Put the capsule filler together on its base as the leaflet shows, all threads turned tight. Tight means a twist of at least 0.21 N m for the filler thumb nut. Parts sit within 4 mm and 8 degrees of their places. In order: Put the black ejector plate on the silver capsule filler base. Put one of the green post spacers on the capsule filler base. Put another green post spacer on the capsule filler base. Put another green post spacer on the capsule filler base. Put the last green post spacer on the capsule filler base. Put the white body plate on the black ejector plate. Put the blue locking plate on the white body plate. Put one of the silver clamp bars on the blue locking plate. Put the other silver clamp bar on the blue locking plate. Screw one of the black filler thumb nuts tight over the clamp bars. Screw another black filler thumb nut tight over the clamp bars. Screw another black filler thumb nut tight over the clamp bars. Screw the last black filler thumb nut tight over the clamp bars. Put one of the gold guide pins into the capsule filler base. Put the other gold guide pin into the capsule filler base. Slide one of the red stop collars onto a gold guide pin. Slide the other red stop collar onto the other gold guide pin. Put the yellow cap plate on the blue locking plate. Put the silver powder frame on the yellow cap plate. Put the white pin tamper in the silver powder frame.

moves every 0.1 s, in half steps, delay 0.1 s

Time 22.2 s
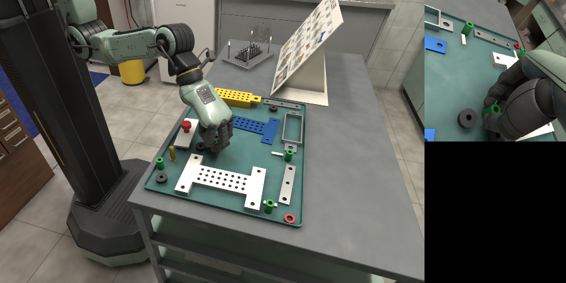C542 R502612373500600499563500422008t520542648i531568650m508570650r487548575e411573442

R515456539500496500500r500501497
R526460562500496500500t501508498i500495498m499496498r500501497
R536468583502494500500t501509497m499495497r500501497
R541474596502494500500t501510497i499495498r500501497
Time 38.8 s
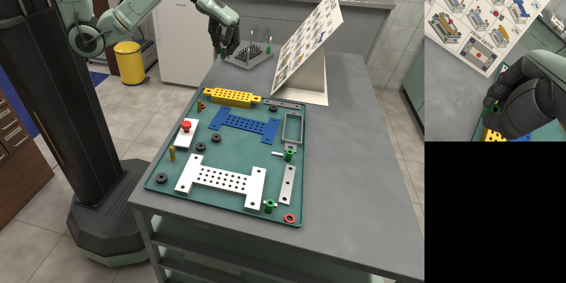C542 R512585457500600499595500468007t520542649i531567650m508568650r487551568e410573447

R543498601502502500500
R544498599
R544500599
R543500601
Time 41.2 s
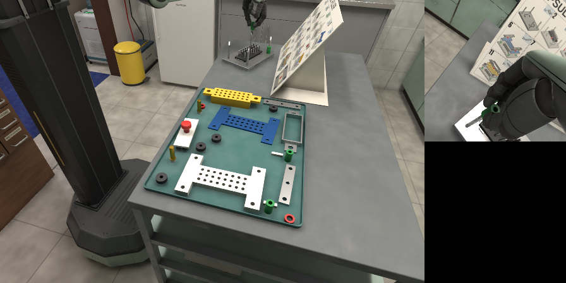C542 R547592538502600498593498464007t520542649i531567650m508568650r487551568e453550489

R500508500
R500510500
R500508500
hold
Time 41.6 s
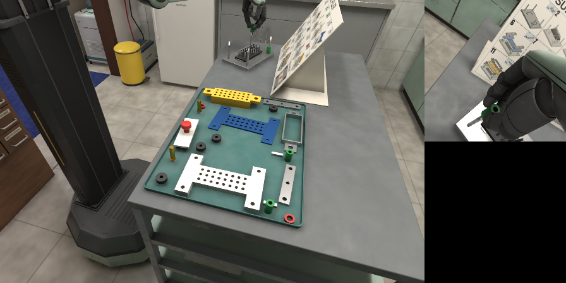C542 R547594538502600498593498464007t520542649i531567650m508568650r487551568e453550489

R500500500
hold
hold
R500514498
R500528498
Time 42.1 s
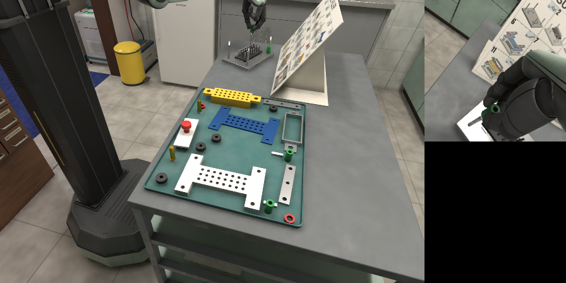C542 R547594538502600498593498464007t520542649i531567650m508568650r487551568e453551489

R498544500
R498554500
R500552500
R500544500
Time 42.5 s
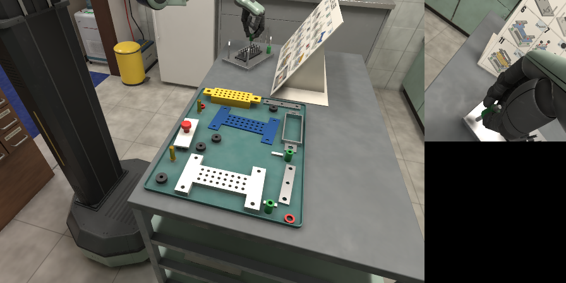C542 R547605538501600498593498464007t520542649i531567650m508568650r487551568e452551488

R500532500
R499522498
R500510498
hold
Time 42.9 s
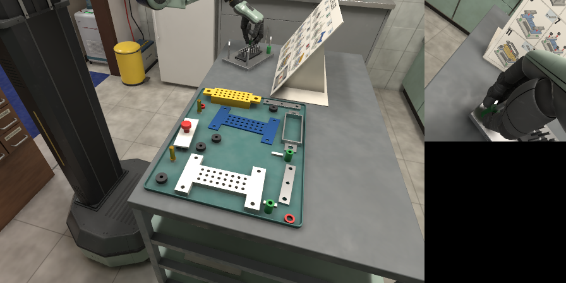C542 R547611538502600498593498464007t520542649i531567650m508568650r487551568e452551488

hold
R500502500t500505499i499497500m500497499
Rt499500500i500499500m500499500
R500500500t500499500i500501500m500501500
hold
Rt500500499i500502500m500501500
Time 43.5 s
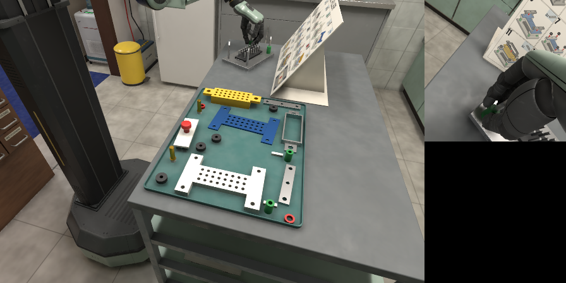C542 R547611538502600498593498464009t520540649i531568650m508569650r487551568e452551488

Rt500499500i500502500m500502500
Rt500495500i500506500m500506500r500500501
Rt500491500i500510499m500511499r500498506
Ri500510500r500499506
Rt500496500m500506500r500499507
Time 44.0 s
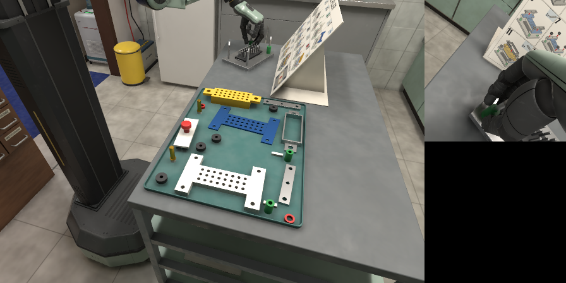C542 R547611538502600498593498464019t520536649i531574650m508575650r487550569e452551488

Ri499502500r500499506
Rr500499505
hold
Rr500500502
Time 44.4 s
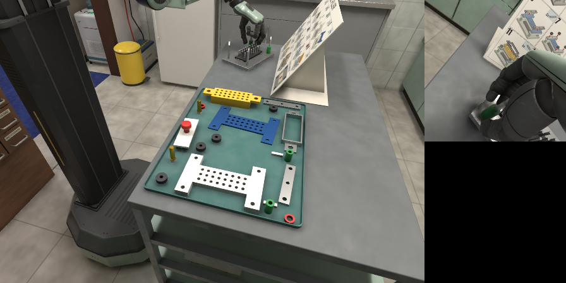C542 R547611538502600498593498464030t520532649i531580650m508581650r487548578e452551488

R500498500
hold
R498490500
R498478500
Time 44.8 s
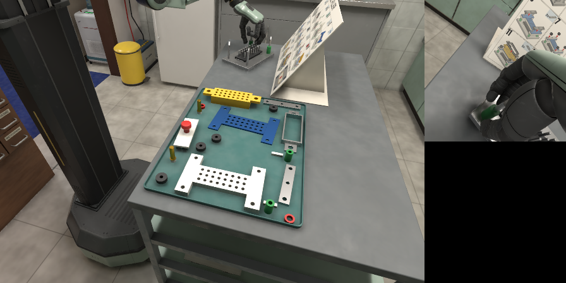C542 R547611538502600498593498464030t520532649i530580650m508581650r487548580e452551488

R500460500
R500442498
R499436494
R499444485
